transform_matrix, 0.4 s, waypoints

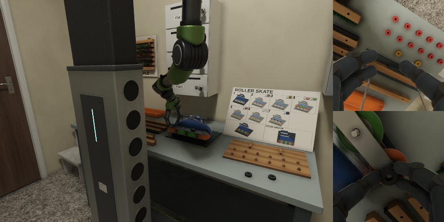R 323 19 83, -1 1 -100, -86 50 1, 16, tips 0 -18 145, 12 15 146, -12 15 146. L 219 500 278, 0 0 -100, -40 92 0, 28, tips 0 23 146, 12 -22 146, -12 -22 146. Base. Camera -499 -523 426, 79 56 -26, 58 -82 -3
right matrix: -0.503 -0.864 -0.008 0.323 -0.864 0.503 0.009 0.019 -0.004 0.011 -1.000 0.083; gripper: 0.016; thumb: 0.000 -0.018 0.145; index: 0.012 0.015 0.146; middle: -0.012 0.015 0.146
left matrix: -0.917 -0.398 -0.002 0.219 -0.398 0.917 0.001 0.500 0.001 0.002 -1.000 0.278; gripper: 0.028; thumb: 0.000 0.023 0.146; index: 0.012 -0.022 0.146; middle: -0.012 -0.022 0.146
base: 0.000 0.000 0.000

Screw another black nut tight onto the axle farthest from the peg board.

right matrix: -0.997 0.081 -0.003 0.322 0.081 0.997 0.001 0.018 0.003 0.001 -1.000 0.084; gripper: 0.001; thumb: 0.000 -0.008 0.141; index: 0.012 0.009 0.144; middle: -0.012 0.009 0.144
left matrix: -0.922 -0.388 -0.001 0.219 -0.388 0.922 0.003 0.501 -0.001 0.003 -1.000 0.278; index: 0.012 -0.024 0.146
